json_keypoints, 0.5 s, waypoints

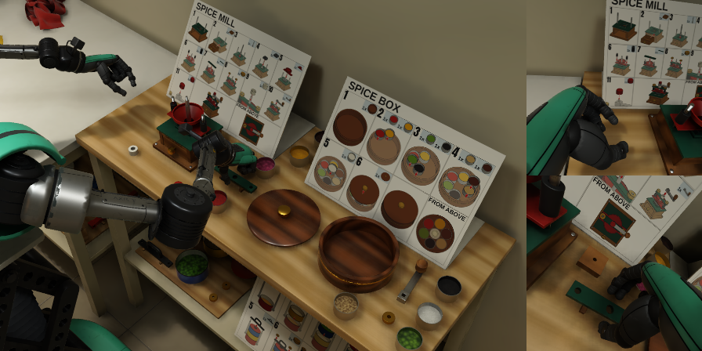R 570 -181 24, 0 5 -100, 100 1 0, 40, tips 15 19 124, 23 75 125, 6 75 125, -10 40 67, -21 39 60. L 550 198 127, 16 -66 -73, -98 -22 -2, 15, tips 15 -26 124, 15 -69 125, 7 -43 74, -10 -41 66, -21 -39 59. Base. Camera -250 -994 1231, 52 45 -72, 66 -75 0
{"right": {"points": [570.6, -187.5, 143.6, 540.0, -181.4, 23.8, 600.2, -181.1, 23.6], "thumb": [15.0, 19.4, 124.4], "index": [23.5, 74.7, 125.4], "middle": [6.1, 74.5, 125.3], "ring": [-9.9, 40.2, 66.5], "little": [-20.9, 39.4, 59.7]}, "left": {"points": [530.8, 277.0, 215.2, 532.9, 194.1, 126.7, 567.4, 201.8, 127.3], "thumb": [14.9, -25.6, 124.2], "index": [15.0, -68.7, 125.1], "middle": [6.7, -43.4, 74.3], "ring": [-9.9, -40.6, 65.9], "little": [-21.5, -39.5, 59.3]}, "base": [0.0, 0.0, 0.000]}

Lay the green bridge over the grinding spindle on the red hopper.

{"right": {"points": [570.5, -187.5, 140.2, 544.4, -181.3, 20.4, 596.2, -181.1, 20.3], "thumb": [15.0, 24.4, 124.4], "index": [23.5, 69.8, 125.4], "middle": [6.1, 69.6, 125.3], "ring": [-10.0, 40.9, 66.1], "little": [-20.6, 39.4, 59.7]}, "left": {"points": [530.7, 277.0, 215.2, 533.1, 194.0, 126.8, 567.2, 201.7, 127.4], "thumb": [15.0, -25.2, 124.2], "index": [14.8, -68.4, 125.0], "middle": [6.6, -43.1, 74.0], "ring": [-9.9, -40.5, 65.4], "little": [-21.3, -39.5, 59.3]}}
